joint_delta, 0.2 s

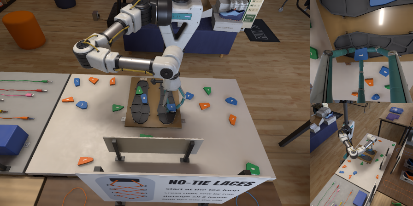R joints 87 39 -81 113 -97 91 109, 449 -48 33, 6 8 -99, -82 57 0, 44, tips 0 -29 200, 24 14 199, -25 14 199. Torso joints 293. Base. Camera 992 -161 733, -63 3 -78, 1 100 3

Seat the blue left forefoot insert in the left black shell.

R499503500503500500500485t500504499i496497499m503497499
